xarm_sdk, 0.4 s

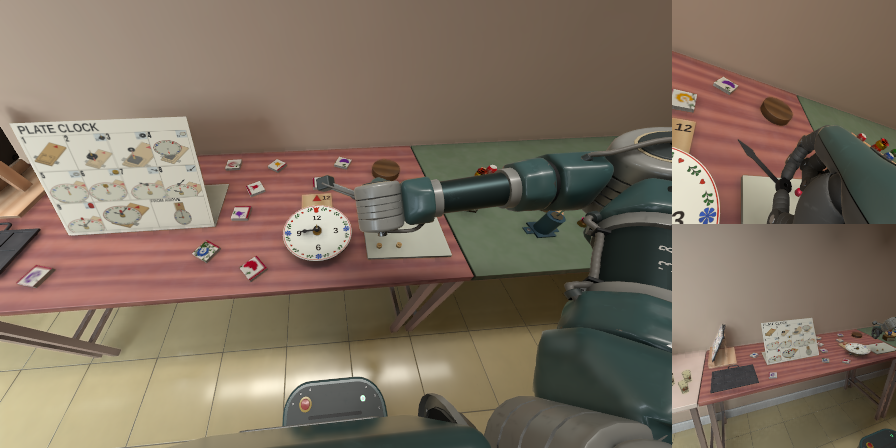R 498 -127 119, 23 3 -97, 85 -48 19, 4, tips 18 33 106, 19 59 108, 7 45 63, -10 42 56, -22 41 51. Base. Head -5 52. Camera 128 -10 541, 62 -5 -79, -8 -100 0
arm.set_servo_cartesian([498.1, -126.7, 118.5, 168.9, -7.7, 62.0])
arm.set_gripper_position(34)
arm.move_thumb(17.9, 33.0, 106.3)
arm.move_index(18.9, 59.0, 108.0)
arm.move_middle(6.5, 44.8, 62.5)
arm.move_ring(-9.7, 42.3, 55.9)
arm.move_little(-21.7, 41.3, 51.2)
base.move(0.0, 0.0, 0.0)
head.move(-4.7, 51.7)

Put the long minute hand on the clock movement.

arm.set_servo_cartesian([499.7, -51.3, 115.6, 177.5, -6.7, 36.2])
arm.set_gripper_position(0)
arm.move_thumb(18.1, 36.4, 104.1)
arm.move_index(19.2, 54.6, 106.1)
arm.move_middle(6.5, 44.8, 62.4)
arm.move_ring(-9.8, 42.5, 55.6)
arm.move_little(-21.4, 41.3, 51.2)
base.move(0.0, -0.1, 0.0)
